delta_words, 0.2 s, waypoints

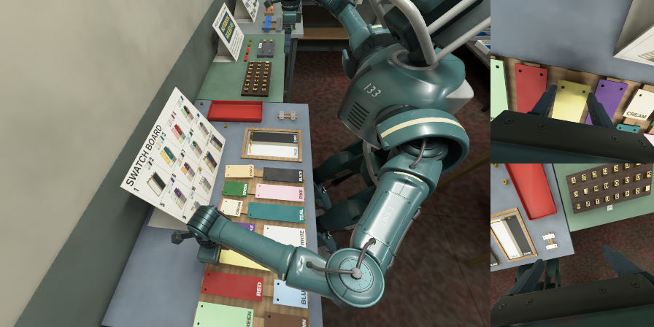R 149 427 950, 0 100 0, 13 0 99, 110. L -114 674 197, 1 100 0, 17 0 99, 57. Base. Camera 1515, -4 79 61, 100 5 0

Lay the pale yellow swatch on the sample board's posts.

R right 0 L right 6 up 31 away 17 tipaway 0 close 11 B500500500
